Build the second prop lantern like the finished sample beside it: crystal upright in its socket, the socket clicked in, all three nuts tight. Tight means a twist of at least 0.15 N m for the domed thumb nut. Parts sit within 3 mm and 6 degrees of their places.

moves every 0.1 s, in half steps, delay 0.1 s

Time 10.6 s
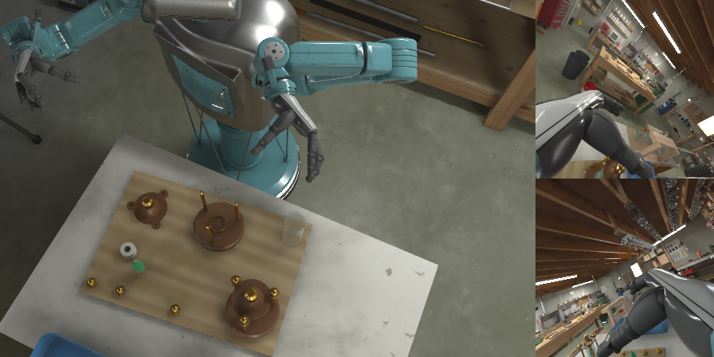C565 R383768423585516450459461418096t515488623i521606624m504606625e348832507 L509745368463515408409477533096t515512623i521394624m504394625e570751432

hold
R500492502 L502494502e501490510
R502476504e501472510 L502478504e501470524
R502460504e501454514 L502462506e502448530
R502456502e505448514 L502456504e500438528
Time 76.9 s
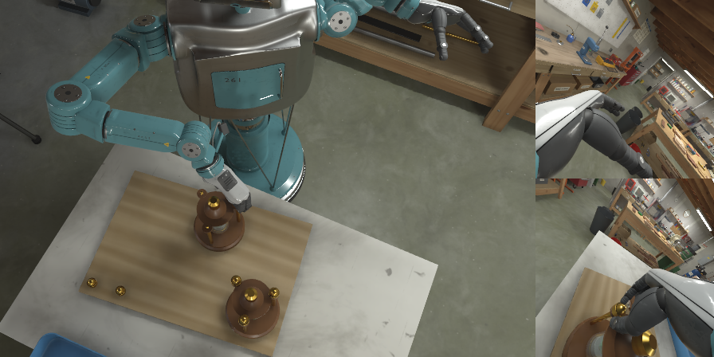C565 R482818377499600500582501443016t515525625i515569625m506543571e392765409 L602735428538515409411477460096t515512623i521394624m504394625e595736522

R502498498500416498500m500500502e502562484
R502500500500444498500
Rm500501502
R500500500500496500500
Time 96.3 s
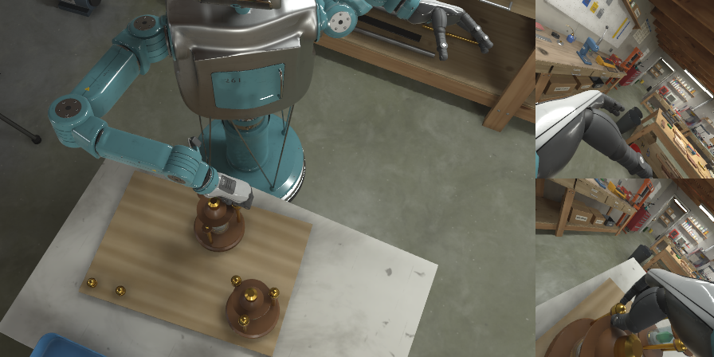C565 R483818376500600500598500481010t516530624i515565625m506544574e393774407 L602735428538515409411477460096t515512623i521394624m504394625e595736522

Rt501513496i502488496
R500500500500508500500m500500497
R500500500500540500500t501513496i502489497m500500497
R500500500500574500500m500500497
R500500500500590500500m500500497
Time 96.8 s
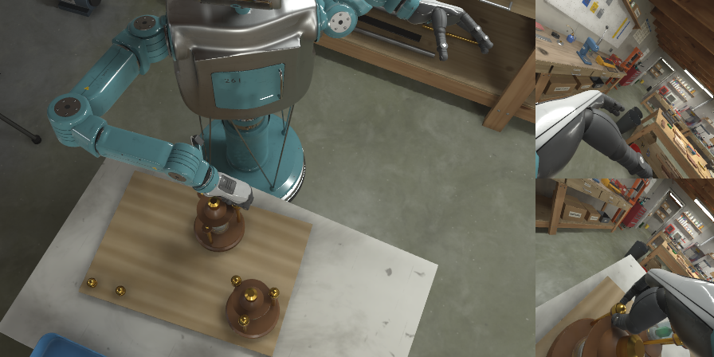C565 R483818376500600500595500469008t515531624i516564625m506544570e392772408 L602735428538515409411477460096t515512623i521394624m504394625e595736522

R500500500500592500500m500500497e520482496
R500500498500596500500
R500500498500606498500t502512497m500500497
R500500498500612500500
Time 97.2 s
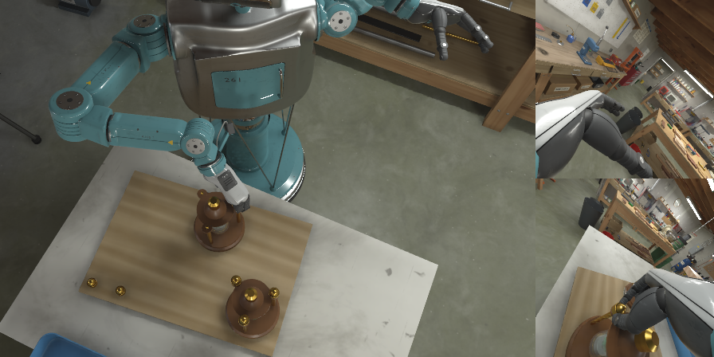C565 R482818376500600500547500412008t515531624i516564625m506544566e400765406 L602735428538515409411477460096t515512623i521394624m504394625e595735522

R500500498500614500500e601464483
R498500498500614500500m500501498e604460490
R498500498500614502500e604468496
R498500500500602502500e597464507
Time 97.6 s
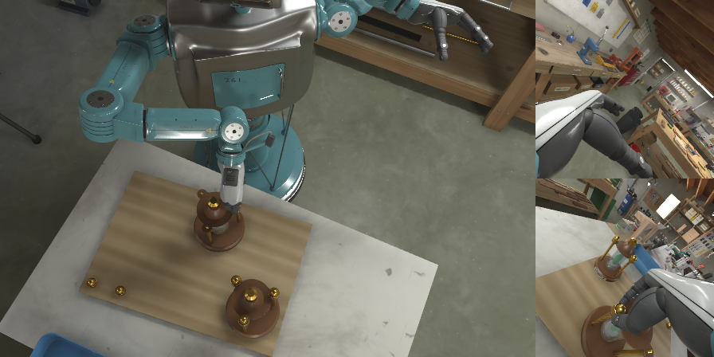C565 R482818376501600500466501406009t515530624i516563625m506545563e421759403 L602735428538515409411477460096t515512623i521394624m504394625e594736522

R498500500498560502500
Rt503514496
hold
hold
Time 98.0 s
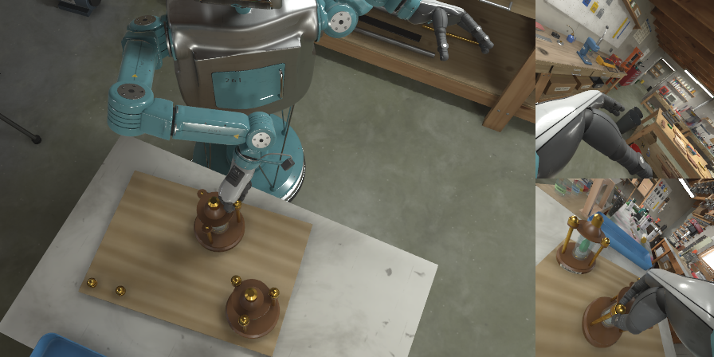C565 R482818376500600500434500425009t515530624i516563625m506545563e428756404 L602735428538515409411477460096t515512623i521394624m504394625e594736522

Rt501509498i500494499
R498500498500498500500t500502500i500499500
R498500498500492500500t500499500i500501500
R498500498500478500500t500499500
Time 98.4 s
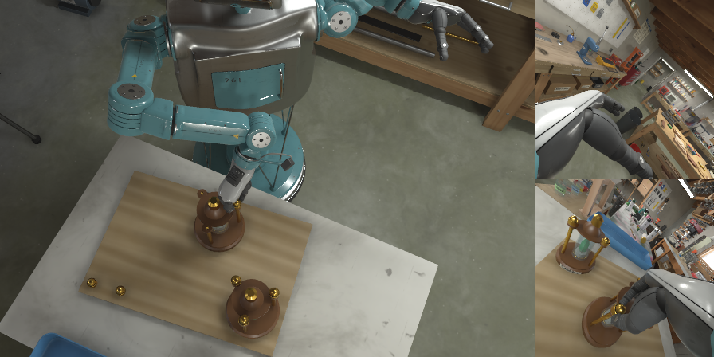C565 R482818376500600500435500424010t515529625i516563625m506545563e428755404 L602735428538515409411477460096t515512623i521394624m504394625e595736522

R500502498502444498500t499499500i500502500e450494504
R500502500502410498500t499499500i500503500
R500500500500392500500t499499499
R500500500500388500500i501500500e395518514
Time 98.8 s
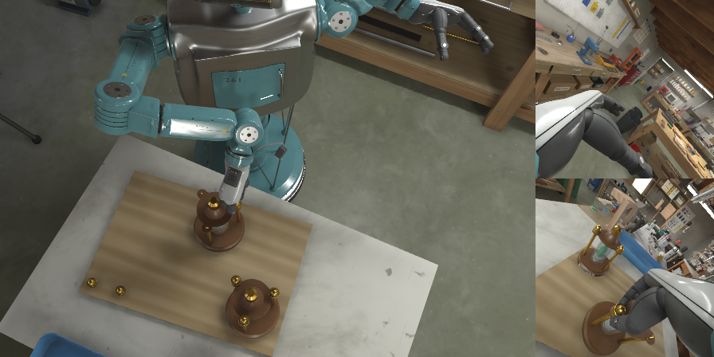C565 R482818376500600500467500406014t515526625i516566625m506545563e419755405 L602735428538515409411477460096t515512623i521394624m504394625e595736522

R502500502500388498500t500498499i500501500m500499504
R502498502500390498500t500499500i499501500m500499506
R500498500500396498500m500500506e431536516
R500500500500402498500i499501500m500500506
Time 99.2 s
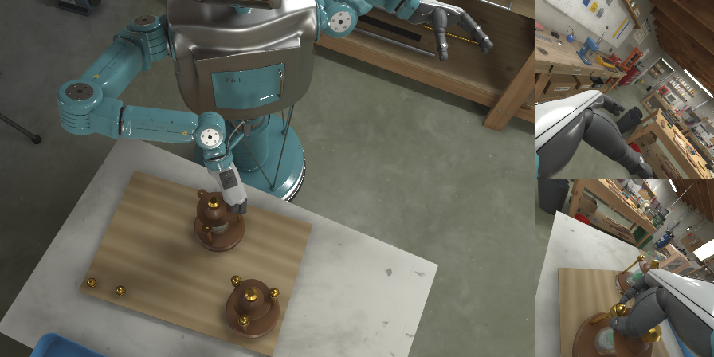C565 R482818376499600500554501416016t515525624i516567625m506544567e396762409 L602735428538515408411477460096t515512623i521394624m504394625e595736522

R502500500500406498500m500500502
R502498500500410498500m500500502
R502498500500420498500i500501500m500500502e502554486
R500500500500450498500
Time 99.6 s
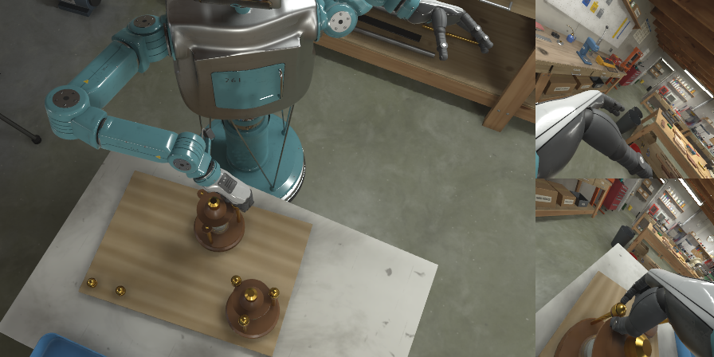C565 R483818376499600500594500467016t515525624i515568625m506544571e393771408 L602735428538515409411477460096t515512623i521394624m504394625e595736522

R500502500m500500502
Rm500500502
hold
Rt500503500i500498500
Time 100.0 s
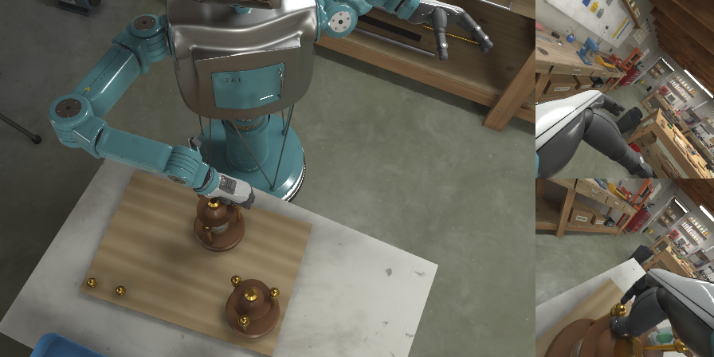C565 R483818376500600500598500481016t515525624i515569625m507544574e393774407 L602735428538515409411477460096t515512623i521394624m504394625e595736522

Rt500505500i500496500
hold
Rt500504500i500496500
Rt500499500i500496500
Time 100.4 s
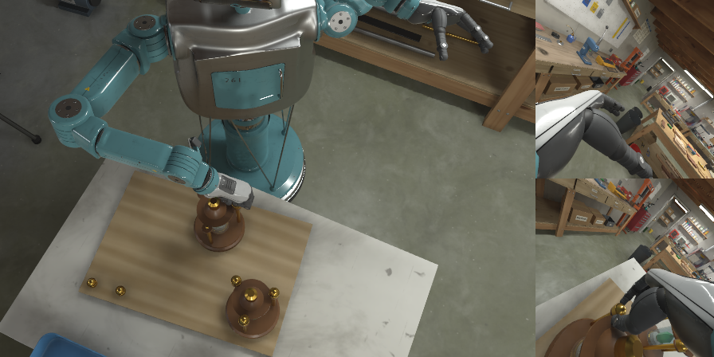C565 R483818376500600500598500481010t515529624i516565625m507544574e393773407 L602735428538515409411477460096t515512623i521394624m504394625e595736522

Ri500496500
Rt500504499i500497499
Rt501510498i501493498m500500497
Rt501514496i502489496
Rm500500497
R500500500500508500500t501513497i501488497m500500497
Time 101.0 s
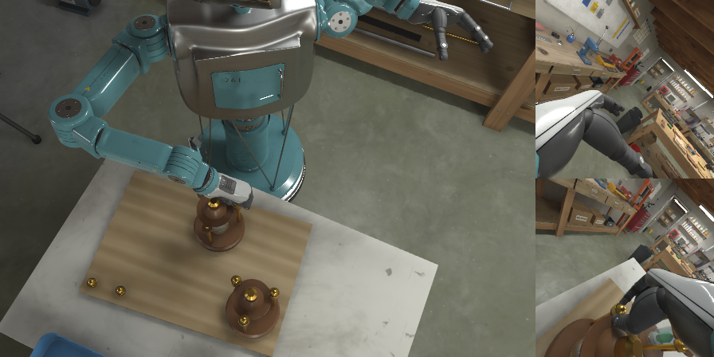C565 R483818376500600500598500481008t515530624i516564625m507544572e393773407 L602735428538515409411477460096t515512623i521394624m504394625e595736522

R500500500500542500500t501512497i501488497m500500497
R500500500500574500500m500500497
R500500500500588500500m500500497
R498500498500592500500e522482496
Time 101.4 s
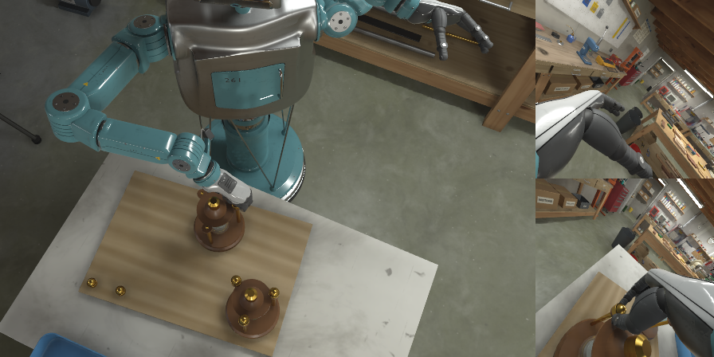C565 R483818376500600500580500441008t515530624i515564625m507544568e392768409 L602735428538515409411477460096t515512623i521394624m504394625e595736522

R498500498500598500500i502488496m500500497
R498500498500606500500
R500500498500612500500m500500497e584470479
R500500500500614500500e601464483
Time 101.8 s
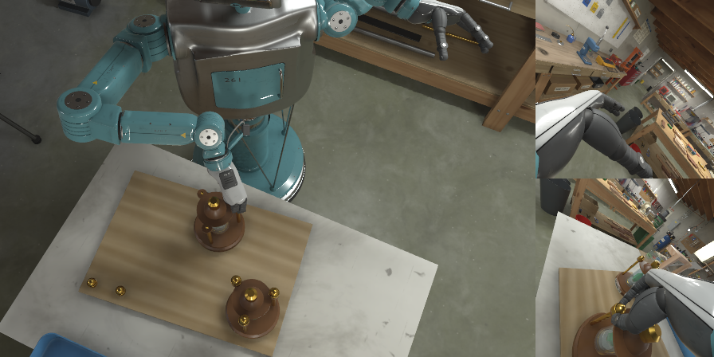C565 R483818376500600500528500404008t516530624i516563625m507544565e400765406 L602735428538515409411477460096t515512623i521394624m504394625e595736522

R498500500500614500500e604462491
R498500500500614500500m500501499e604470496
R498500500498600502500e593464508
R498500500498558502500
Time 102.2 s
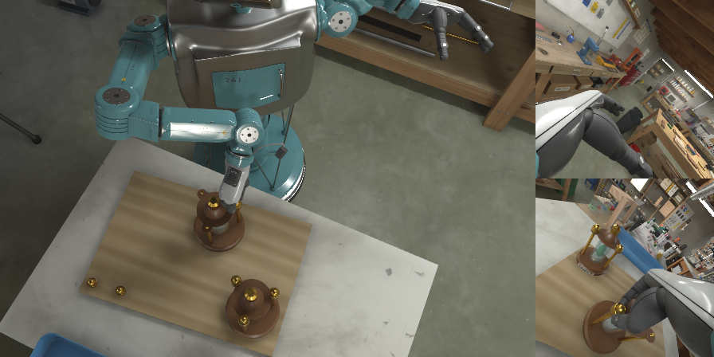C565 R482818376500600500441501419009t515530624i516563625m507545563e426756404 L602735428538515409411477460096t515512623i521394624m504394625e594736522

R498498500498520500500
hold
hold
R500500498t501509498i501493498
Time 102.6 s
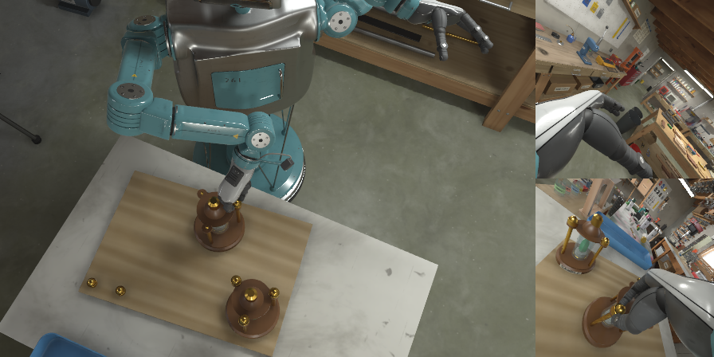C565 R482818376500600500434500425009t515530624i516563625m507545563e428755405 L602735428538515409411477460096t515512623i521394624m504394625e594736522

R498500498500496500500t500502500i500498500
R498500498500490500500t500499500i500501500
R500500500500478500500t500499500i500502500
R500500500502444500500t500499500i500502500e454496503
R500500498502410500500t500498500i500503500
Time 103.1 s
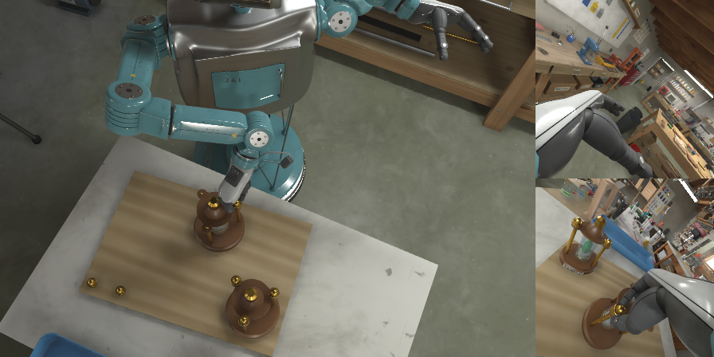C565 R482818376500600500444500417012t516527625i516565625m507545563e424755405 L602735428538515409411477460096t515512623i521394624m504394625e595736522

R500500500500394500500i500502500e402508509
R500500500500390498500t499498499i500501500
R500500502500388498500m500500501e397528517
R500500502500390498500i500501500m500499505
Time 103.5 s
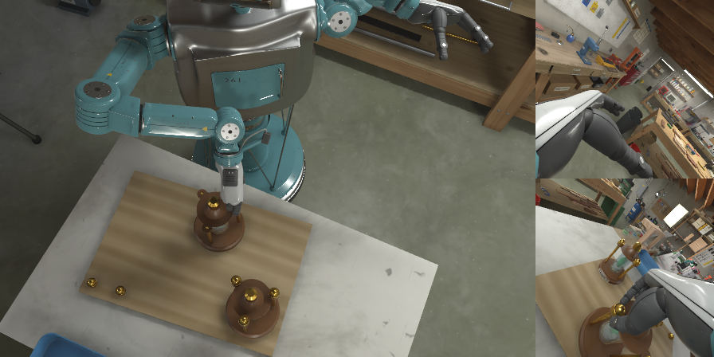C565 R482818376499600500507500400015t516525625i516567625m507545563e408757406 L602735428538515408411477460096t515512623i521394624m504394625e595736522

R502500500500396498500m500498507
R502500500500402498500i500502500m500499507e453532511
R502498500500406498500m499500505
R502498500500410498500e485548494
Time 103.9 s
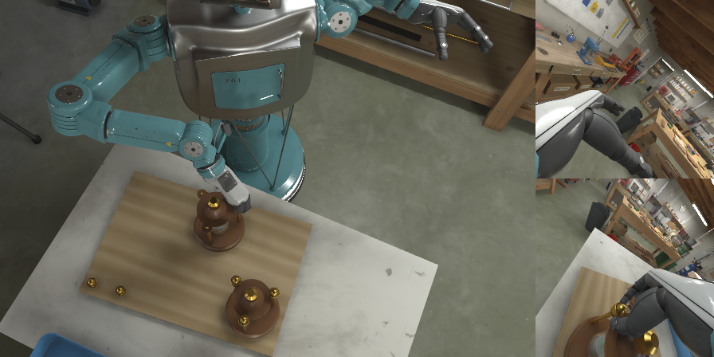C565 R482818376499600500574501433016t515524624i516568625m507543569e394764409 L602735428538515408411477460096t515512623i521394624m504394625e595736522

R500500498500420498500m500500502e500566484
R500500498500452498500i499500500m500500502
R500500500500482498500m500500502
hold
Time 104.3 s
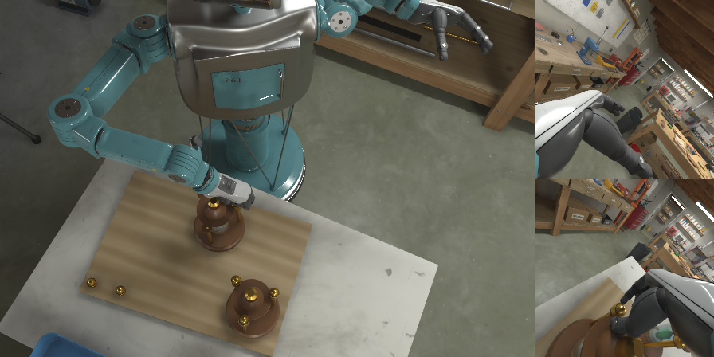C565 R483818376500600500598500480016t515525624i516569625m506543573e393774407 L602735428538515409411477460096t515512623i521394624m504394625e595736522

hold
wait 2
Rt500504500i500496500
hold
Ri500496500
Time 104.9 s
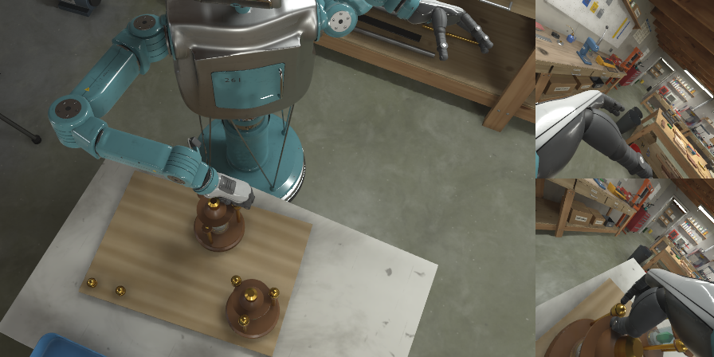C565 R483818376501600500598499481014t515526624i515568625m506543574e393774407 L602735428538515409411477460096t515512623i521394624m504394625e595736522

Rt500503500i500496500
Rt500499500i500499500
Rt500504499i501495498m500500499
Rt501509498i502490497m500500497
Rt501512497i502488497
R500500500500524502500m500500497
R500500500500560502500t501511497i501488497m500500497
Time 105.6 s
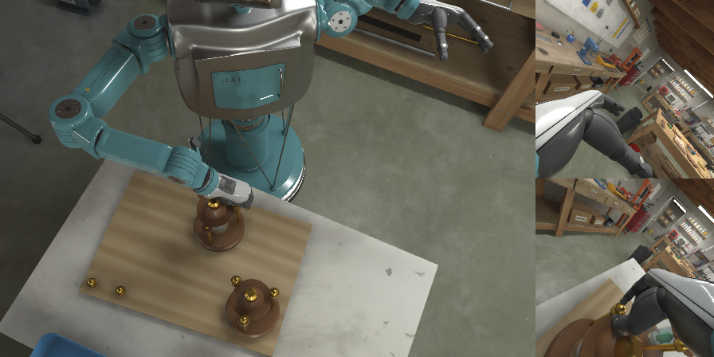C565 R483818376501600500598499481010t516529624i516564625m506543571e393774407 L602735428538515409411477460096t515512623i521394624m504394625e595736522

R500500500500582500500m500500497
R498500500500590500500t502512497m500500497e508476501
R498500500500594500500e529490489
R500500500500602500500m500500497
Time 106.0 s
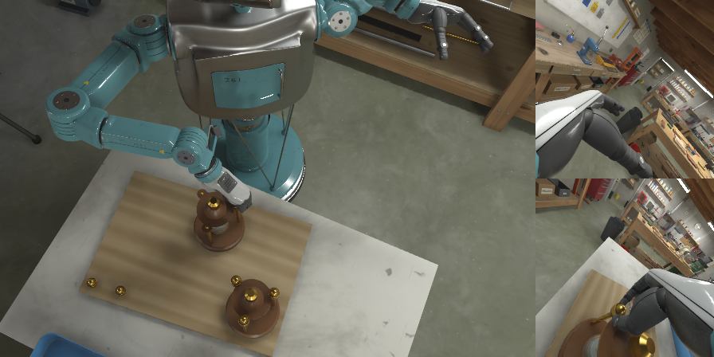C565 R483818376499600500569500428009t515530624i515564625m506543567e395768407 L602735428538515409411477460096t515512623i521394624m504394625e595736522

R500500500500610498500
R500500498500614500500m500500497e590468478
R500500498500614500500e603460487
R500500500500614502500e610466492
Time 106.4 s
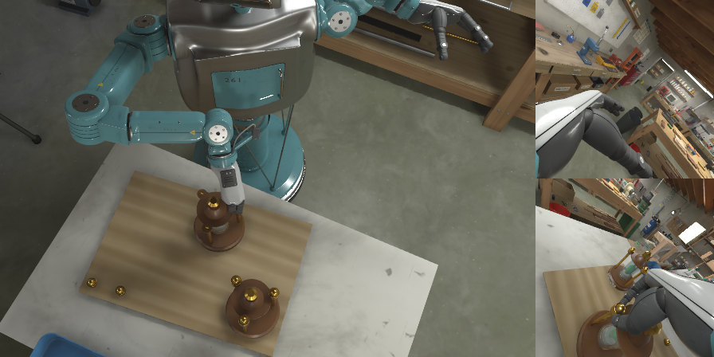C565 R482818376500600500507500400009t515529624i515563625m506543565e407764404 L602735428538515409411477460096t515512623i521394624m504394625e594736522

R498500500500614502500m500501499e605458504
R498500500500582502500
R498498500498536500500
hold
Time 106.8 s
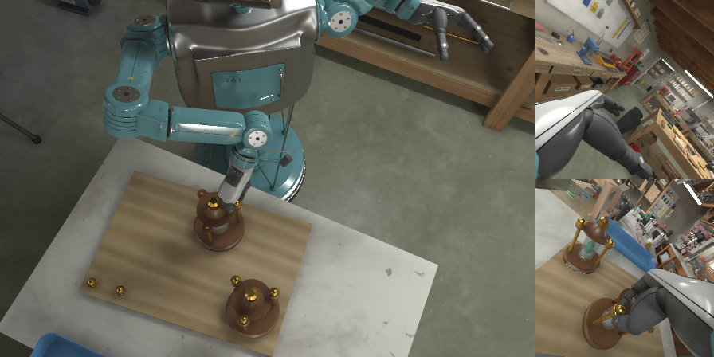C565 R482818376500600500437500422009t514529624i515563625m506544563e427757404 L603735428538515409411477460096t515512623i521394624m504394625e594735522

R500500500500500500500
R500500500
Rt503512497i501492498m500501500
Rt501505499i500496499
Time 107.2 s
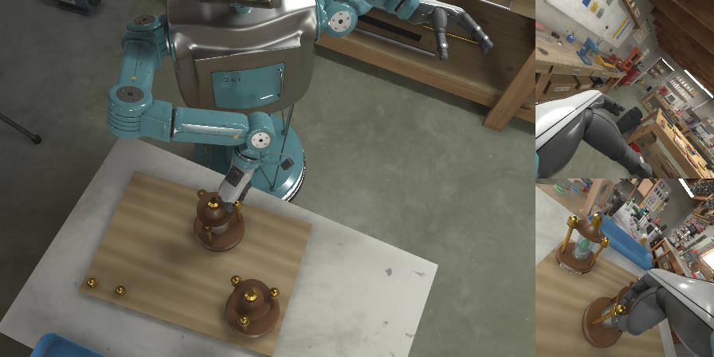C565 R482818376500600500434500424010t515529624i515562625m506544563e428757404 L602735428538515409411477460096t515512623i521394624m504394625e595736522

R500500498t500499500i500501500m500499500
R500500498500494500500t500499500m500499500
R500500500500486500500t500499500i500502500
R500500500500466500500t500498500i500502500e474494503
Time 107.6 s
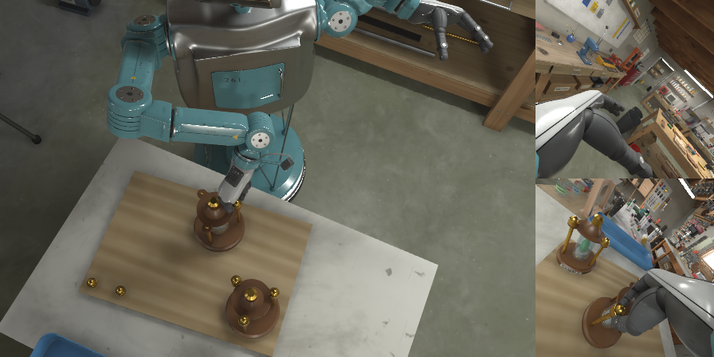C565 R482818376500600500437500422012t514527624i515564625m507544563e427757404 L602735428538515409411477460096t515512623i521394624m504394625e595736522

R500500500500442500500i500502500
R500500500500428500500t500498500e436500505
R500500500500424500500t500499500i500502500m500500502
R502500500500424500500i500502500m500500506e431506510
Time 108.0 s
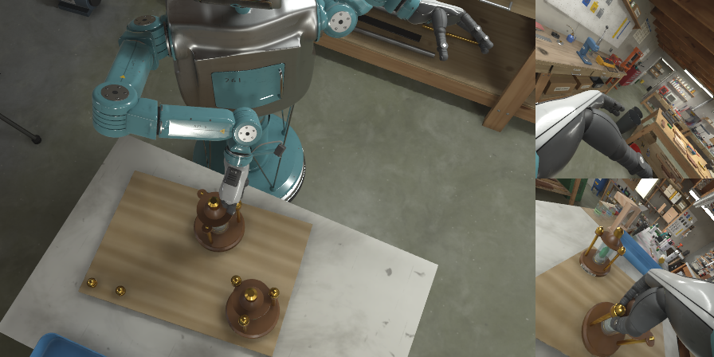C565 R482818376500600500468500405015t514525624i515566625m507544563e419756404 L602735428538515409411477460096t515512623i521394624m504394625e595736522

R502500500502424498500t501500500i500502500m500499508
R500500500502446498500m500498505
R498500500500476500500m500499504
hold
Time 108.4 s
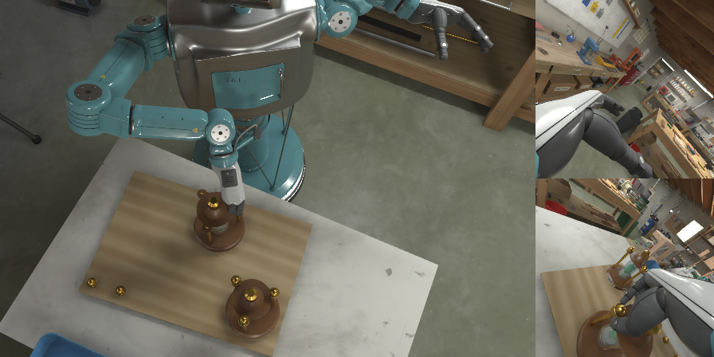C565 R483818376500600500518500402016t515525624i515568625m507543570e405759406 L602735428538515409411477460096t515512623i521394624m504394625e595736522

Rm500500502
Rt500501500m500501503
Rt500505500i500496500
hold
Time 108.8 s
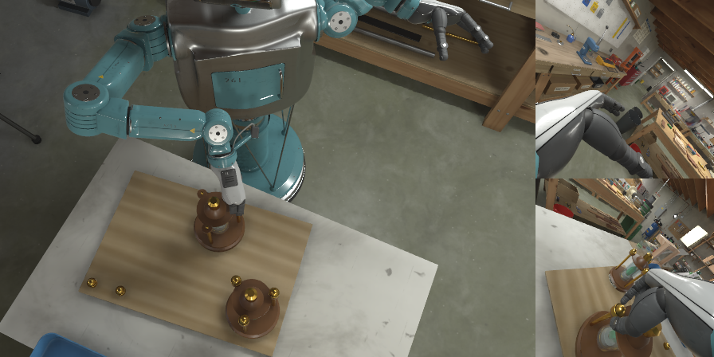C565 R483818376500600500521500402016t515525624i515569625m507542573e405759406 L602735428538515409411477460096t515512623i521394624m504394625e594736522

Rt500504500i500496500
Rt500499500i500496500
Rt500501500i500499500
Rt501506498i501495498m500500499
Rt501510498i501493498m500500497
Rt500507499i500496499
R500500500500524500500t500506499i500496499m500500497
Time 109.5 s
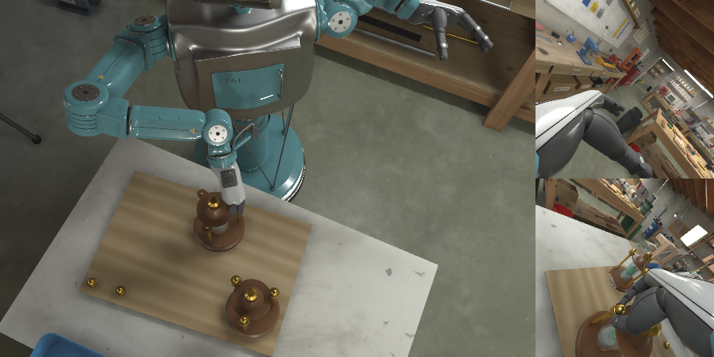C565 R482818376500600500520500402010t515529624i516564625m507543573e405759406 L602735428538515409411477460096t515512623i521394624m504394625e594736522

R500500500500558500500m500500497
R502500498500578500500i501495499m500500497e575484490
R502500498500582500500t502508498i501493498m500500497
R500500500500584500500t503509498i501492498m500500497e580490495
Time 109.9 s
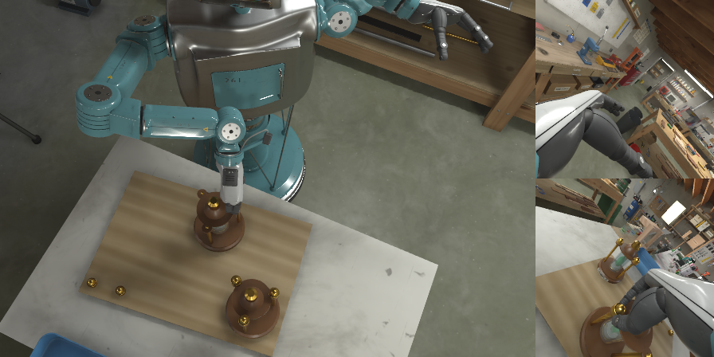C565 R482818376500600500486500401009t514529624i515564625m507543569e413757405 L602735428538515409411477460096t515512623i521394624m504394625e594736522

R498500500498584500500t504511497i501492498m500500497
R500500500498560502500t503512497i501491498m500500497
Rt504514496i502490497m500500497
Rm500501498
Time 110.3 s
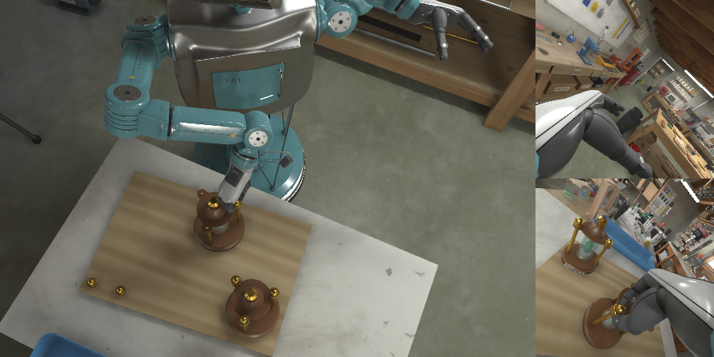C565 R483818376500600500435500424008t513530624i515563625m507544565e428757404 L602735428538515409411477460096t515512623i521394624m504394625e594736522

R500500498500500500500m500501498
R500500498t503512497i501491497
Rt501505499i500496499m499500500
Rt500499500i500501500m500499501e501486506
R500500498500494500500
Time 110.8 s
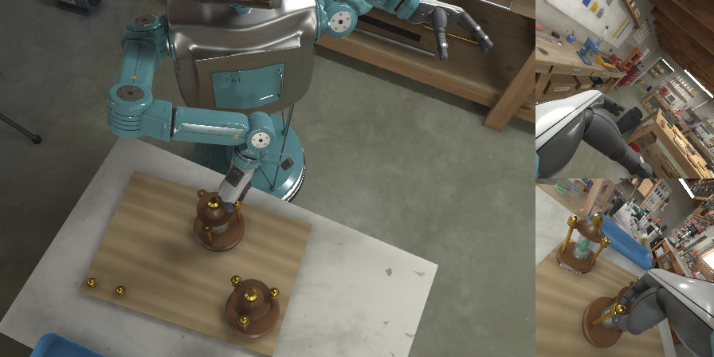C565 R482818376500600500435500424009t514529624i516563625m507544563e428757404 L602735428538515409411477460096t515512623i521394624m504394625e594736522

R500500500500486500500t500499500i500502500e493480509
R500500500500458500500t500499500i500502500
R500500500500426500500t500498500i500502500
R498500500502406500500
